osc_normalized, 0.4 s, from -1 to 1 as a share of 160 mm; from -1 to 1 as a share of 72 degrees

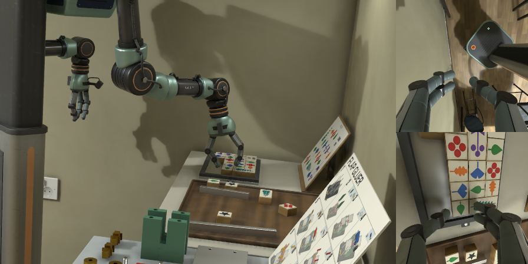R 482 -255 53, 17 -19 -97, 66 -71 26, 43, tips 0 -30 146, 12 30 147, -12 29 146. L 220 230 118, 0 0 -100, -82 -58 0, 25, tips 0 22 145, 12 -21 146, -12 -21 146. Base. Camera -864 -1630 560, 65 73 -21, 76 -64 9

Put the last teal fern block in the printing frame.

[-0.003, 0.000, 0.084, 0.041, 0.039, 0.000, 0.33, 0.000, 0.000, 0.000, 0.000, 0.000, 0.000, 0.000, 0.000, 0.000, 0.003, -0.002, 0.000, 0.000, 0.000, 0.000, 0.59, 0.000, 0.000, 0.000, 0.000, 0.000, 0.000, 0.000, 0.000, 0.000, 0.000, 0.000, 0.000]
